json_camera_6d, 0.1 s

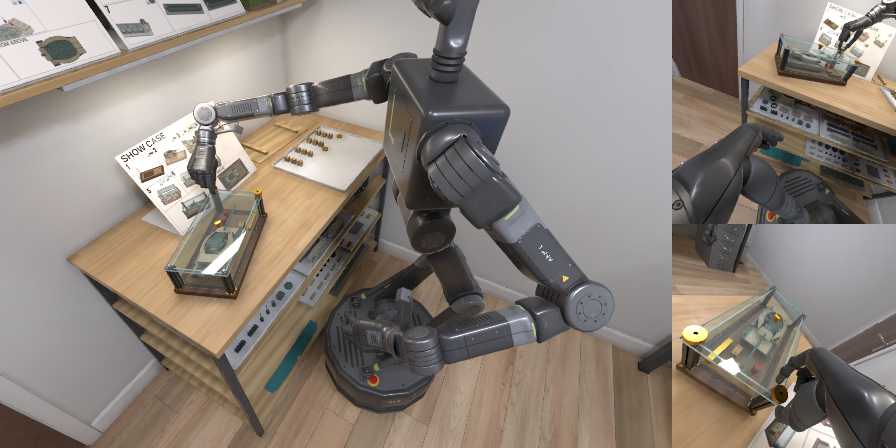R -400 -119 1086, -3 74 67, -9 67 -74, 16, tips 6 24 124, 23 66 126, 7 45 69, -10 41 62, -22 41 55. L 85 230 838, 13 -5 99, 98 -15 -14, 96, tips 15 12 123, 21 -106 124, 4 -106 125, -13 -107 122, -28 -104 102. Base. Camera 804, 1 -71 -70
{"right": {"position": [-0.400, -0.119, 1.086], "rotation": [0.995, 0.082, -0.048, -0.091, 0.667, -0.740], "gripper": 0.016, "thumb": [0.006, 0.024, 0.124], "index": [0.023, 0.066, 0.126], "middle": [0.007, 0.045, 0.069], "ring": [-0.010, 0.041, 0.062], "little": [-0.022, 0.041, 0.055]}, "left": {"position": [0.085, 0.230, 0.838], "rotation": [-0.157, -0.987, -0.028, 0.979, -0.151, -0.138], "gripper": 0.096, "thumb": [0.015, 0.012, 0.123], "index": [0.021, -0.106, 0.124], "middle": [0.004, -0.106, 0.125], "ring": [-0.013, -0.107, 0.122], "little": [-0.028, -0.104, 0.102]}, "base": [0.000, 0.000, 0.000]}

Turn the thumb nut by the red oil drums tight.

{"right": {"position": [-0.401, -0.119, 1.086], "rotation": [0.995, 0.082, -0.048, -0.091, 0.667, -0.740], "gripper": 0.005, "thumb": [-0.001, 0.033, 0.123], "index": [0.030, 0.058, 0.125], "middle": [0.007, 0.045, 0.069], "ring": [-0.010, 0.041, 0.062], "little": [-0.021, 0.041, 0.055]}, "left": {"position": [0.085, 0.230, 0.838], "rotation": [-0.157, -0.987, -0.028, 0.979, -0.151, -0.138], "gripper": 0.096, "thumb": [0.015, 0.012, 0.123], "index": [0.021, -0.106, 0.124], "middle": [0.004, -0.106, 0.125], "ring": [-0.013, -0.107, 0.122], "little": [-0.028, -0.104, 0.102]}, "base": [0.000, 0.000, 0.000]}
